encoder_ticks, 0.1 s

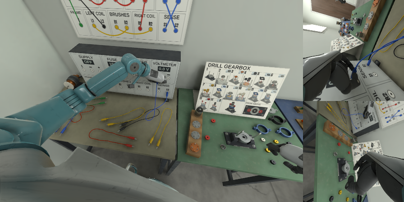R joints -8 30 25 130 52 -83 -51, 376 -371 163, 30 -26 -92, 66 75 0, 11, tips 18 28 106, 17 66 108, 6 43 74. L joints 47 35 -41 93 58 -57 -56, 587 174 184, 57 11 -81, -19 98 0, 2, tips 18 -34 106, 18 -58 108, 6 -45 63. Torso joints 406. Base. Head 21 51. Camera 110 28 618, 59 23 -77, 36 -93 0
1955,2386,2332,3522,2644,1105,1464,11,18,28,106,17,66,108,6,43,74,2579,2446,1583,3102,2703,1403,1407,2,18,-34,106,18,-58,108,6,-45,63,406,0,0,2048,2289,2623

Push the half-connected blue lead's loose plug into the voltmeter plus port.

1955,2386,2332,3521,2644,1105,1464,11,18,28,107,17,66,107,6,43,73,2587,2441,1582,3084,2715,1405,1389,0,18,-38,104,19,-54,106,6,-45,63,406,0,0,2048,2289,2623
